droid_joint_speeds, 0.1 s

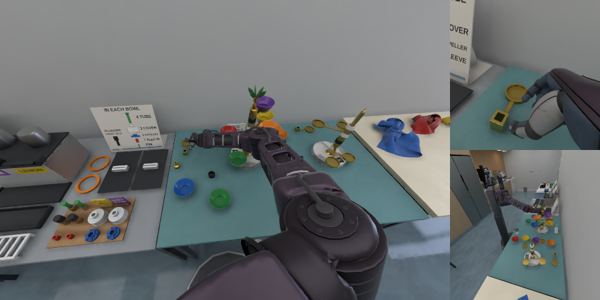R joints 61 38 -89 62 27 -24 105, 663 -209 69, 31 43 -85, 87 -49 7, 20, tips 13 17 104, 13 62 105, 5 36 62, -8 34 55, -18 33 50. Torso joints 682. Base. Head -36 49. Camera 114 -48 660, 53 -38 -76, -58 -81 0

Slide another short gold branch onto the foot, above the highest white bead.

[-0.13, -0.38, 0.04, -0.61, -0.05, 0.26, -0.04, 0.76, -0.010, -0.087, 0.008, -0.010, 0.079, 0.008, 0.000, -0.001, 0.019, 0.000, -0.002, 0.018, 0.000, 0.000, 0.000, 0.000, 0.000, 0.000, 0.00, 0.00, 0.00]
